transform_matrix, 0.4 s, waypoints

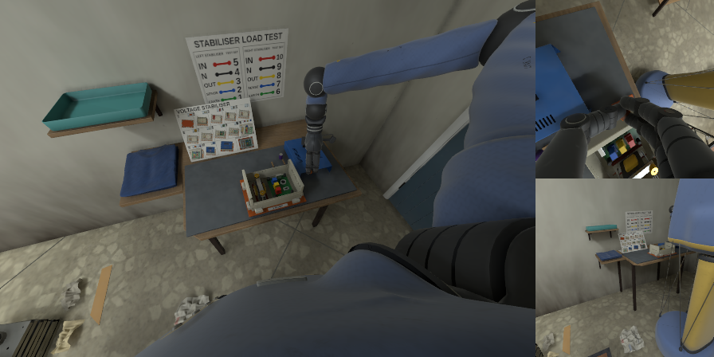R 570 -374 963, -31 1 -95, -84 47 27, 0, tips 0 -10 175, 15 1 175, -15 10 178. Base. Head -17 53. Camera 128 -30 1587, 58 -17 -80, -29 -96 0
matrix: -0.454 -0.837 -0.307 0.570 -0.880 0.474 0.008 -0.374 0.140 0.274 -0.952 0.963; gripper: 0.000; thumb: 0.000 -0.010 0.175; index: 0.015 0.001 0.175; middle: -0.015 0.010 0.178
base: 0.000 0.000 0.000
head: -0.298 0.920

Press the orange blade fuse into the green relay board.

matrix: 0.226 -0.943 -0.244 0.584 -0.965 -0.182 -0.191 -0.311 0.136 0.278 -0.951 0.961; thumb: 0.000 0.005 0.168; index: 0.015 -0.005 0.172; middle: -0.015 -0.008 0.170
head: -0.300 0.920
